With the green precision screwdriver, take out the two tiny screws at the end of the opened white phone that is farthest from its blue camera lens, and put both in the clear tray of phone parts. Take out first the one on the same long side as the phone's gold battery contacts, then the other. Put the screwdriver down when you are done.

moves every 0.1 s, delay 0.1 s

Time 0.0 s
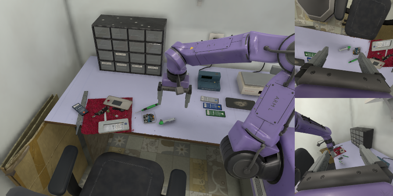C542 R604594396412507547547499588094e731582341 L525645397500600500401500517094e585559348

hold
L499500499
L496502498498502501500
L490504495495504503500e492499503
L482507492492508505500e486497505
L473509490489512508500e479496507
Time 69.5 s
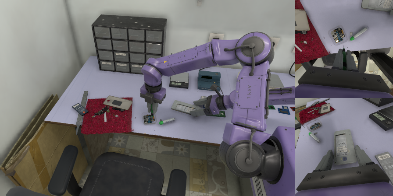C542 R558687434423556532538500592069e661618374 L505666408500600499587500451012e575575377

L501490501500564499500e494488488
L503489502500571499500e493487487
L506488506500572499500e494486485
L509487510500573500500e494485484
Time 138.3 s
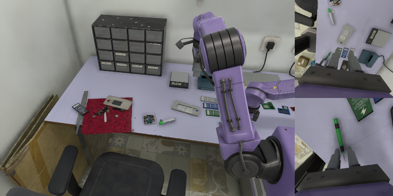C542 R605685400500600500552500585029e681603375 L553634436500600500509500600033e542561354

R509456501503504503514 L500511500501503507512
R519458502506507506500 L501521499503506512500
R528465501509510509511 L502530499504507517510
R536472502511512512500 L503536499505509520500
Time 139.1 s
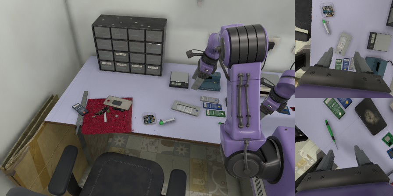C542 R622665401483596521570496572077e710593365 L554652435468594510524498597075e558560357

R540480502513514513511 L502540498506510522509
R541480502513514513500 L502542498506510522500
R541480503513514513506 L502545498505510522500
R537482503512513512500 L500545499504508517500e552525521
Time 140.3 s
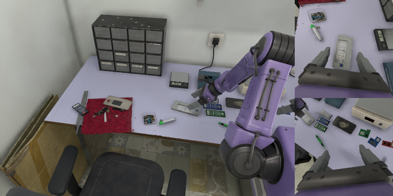C542 R644654402471582550586500550094e737596346 L554677435441577524539501592084e584570368

L490509504501501500500
L484516507
L483521508
L486522507500501500500
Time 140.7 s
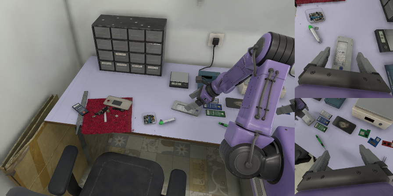C542 R644654402471582550586500550094e737596346 L550681437441577525539500592084e584572371

L491521504
L496518501
L498514500
hold
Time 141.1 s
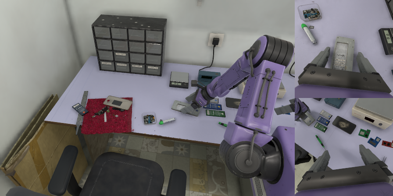C542 R644654402471582550586500550094e737596346 L548687438441577525540500592084e585576375

L500504500
hold
hold
L500500500500500500460
L500500500500500500460
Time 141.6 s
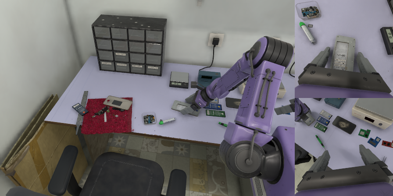C542 R644654402471582550586500550094e737596346 L548688438441577526540500592084e586577376

L500500500500500500460
L500500500500500500490
L500500500500500500490
L500500500500500500490
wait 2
L500492500
L500483500
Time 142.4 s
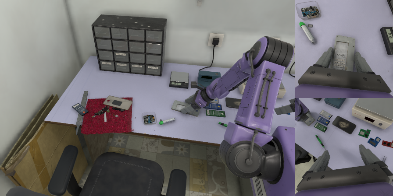C542 R644654402471582550586500550094e737596346 L548688438441577526540500592068e586577376

L498470500e485480485
L494462497500499500500e481476481
L480462492500496500500e477476480
L464468486500493500500e475479483
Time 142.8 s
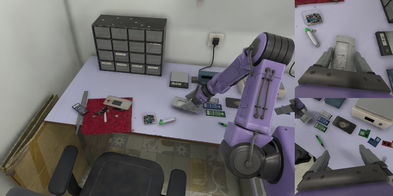C542 R644654402471582550586500550094e737596346 L546678437441577525539500592068e581570371

L447480480500490500500e474485489
L437489477500489500500e474490494
L431496474500487501500e474495499
L430499474500487501500
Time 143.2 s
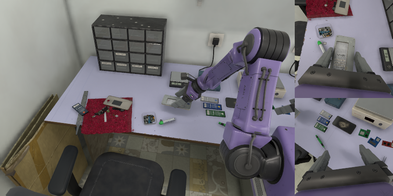C542 R643654402471582550586500550094e737595346 L528673431439577518529500596068e572566368

L430499473500487501500
L430499473500487500500
L429499473500487500500
L430500473500487500500
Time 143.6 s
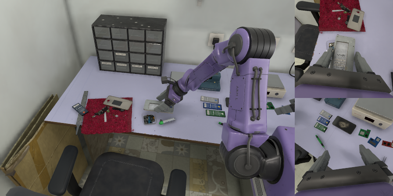C542 R644654402471582550586500550094e737596346 L506673423437577509515500599068e562566368

L429500473500487501500
L430499474500487501500
L430499473500487501500
L430499474500487501500e457510498
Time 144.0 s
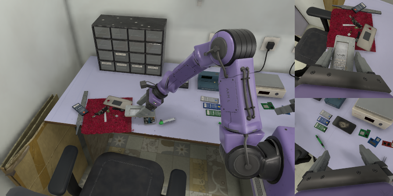C542 R644654402471582550586500550094e737596346 L484673415436577500501500600068e551568369

L432502474500487501500
L436507476500488500500
L451518482500491500500
L467529487
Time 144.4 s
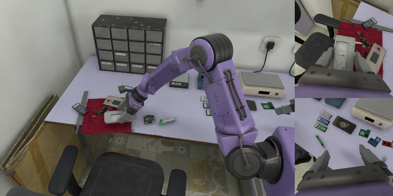C542 R643654402471582550586500550094e737596346 L463675408437577492487500599068e537572369

L484533494500497501500
L494531498
L499523500
L500516500
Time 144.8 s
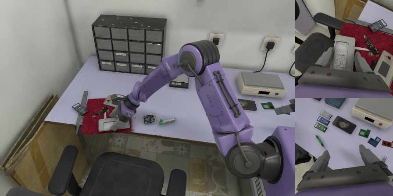C542 R644654402471582550586500550094e737596346 L459685406436577490484500599068e535579375

hold
hold
hold
hold
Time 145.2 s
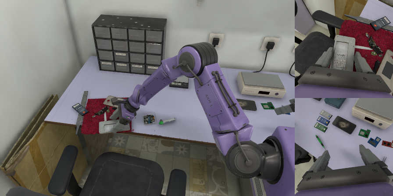C542 R643654402471582550586500550094e737596346 L459687406437577490485500599068e535580377

L501500500500500500514
hold
hold
hold
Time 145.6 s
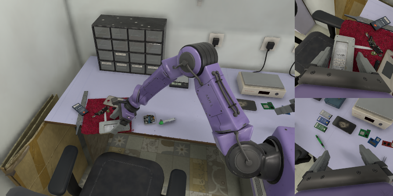C542 R644654402471582550586500550094e737596346 L459687406437577490485500599082e535580377

L500498500
L500492500
L500484500
L501473499
L503464497500500500503
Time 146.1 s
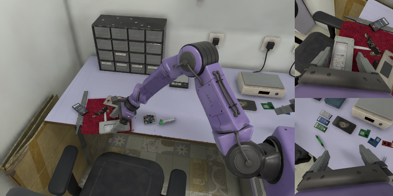C542 R643654402471582550586500550094e737596346 L459684406436577490485500599082e535579376

L510457492
L518455485500500500503
L529457477
L538460470500500500503e542465468
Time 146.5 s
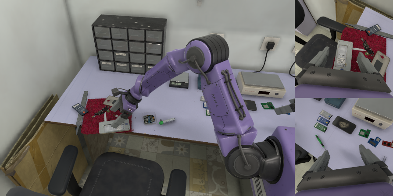C542 R643654402471582550586500550094e737596346 L463670403437577491485500599088e540568366

L543462465e556469471
L545465463e565474474
L541469466e561481476
L534476472e550487478
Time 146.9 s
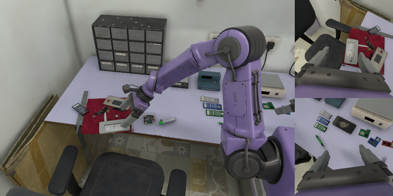C542 R644654402471582550586500550094e737596346 L477658392436577491485499599091e558559356

L521485482e531493485
L511493491
hold
hold
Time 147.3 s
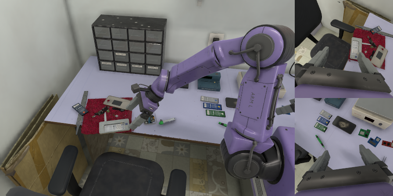C542 R644654402471582550586500550094e737595346 L482654387436577491485500599091e566557352

hold
hold
hold
hold
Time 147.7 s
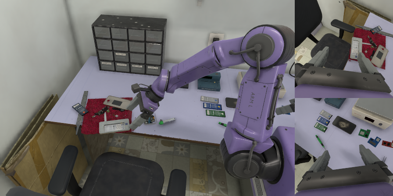C542 R644654402471582550586500550094e737595346 L482654387437577490485500599091e566557352

hold
hold
hold
hold
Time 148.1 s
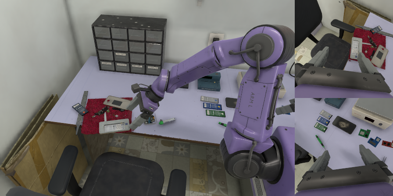C542 R644654402471582550586500550094e737595346 L482654387437577490485500599091e566557352

done
